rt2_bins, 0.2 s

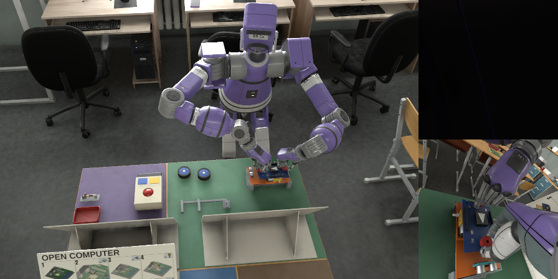R 451 -22 80, 0 -1 -100, 54 84 -1, 7, tips 14 31 124, 15 63 124, 7 44 63, -10 42 56. L 452 83 81, 0 0 -100, 56 83 0, 8, tips 14 -31 123, 15 -63 124, 6 -44 63, -10 -43 56. Base. Camera 1549 -325 1363, -71 5 -70, 8 100 -1

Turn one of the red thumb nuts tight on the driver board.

0 128 128 128 129 128 62 255 128 128 128 128 128 128 128 128 128 128 128 128 128 128 128 128 128 64 255 128 128 128 128 128 128 128 128 128 128 128 128 128 128 128
